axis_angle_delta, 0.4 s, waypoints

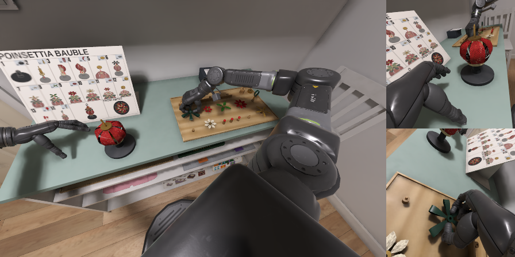R 428 -376 829, 0 0 -100, 61 79 0, 12, tips 18 26 108, 18 64 110, 6 44 68, -10 41 61, -21 40 55. L 562 84 861, -37 -39 -85, -31 91 -29, 96, tips 15 12 123, 21 -106 124, 4 -106 125, -13 -107 122, -28 -104 102. Base. Head -43 49. Camera 99 -54 1309, 40 -44 -80, -67 -74 7

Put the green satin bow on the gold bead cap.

right position: 0.0 0.0 1.4; rotation: 0.47 -0.45 -0.76 0.1; gripper: 0.0; thumb: 0.0 0.4 -0.2; index: 0.1 -0.8 -0.4; middle: 0.0 0.0 0.0; ring: 0.0 -0.1 0.0; little: 0.0 0.0 0.0
left position: 0.0 0.0 0.0; rotation: 0.75 0.03 0.66 0.6
base: 0.0 0.0 0.0
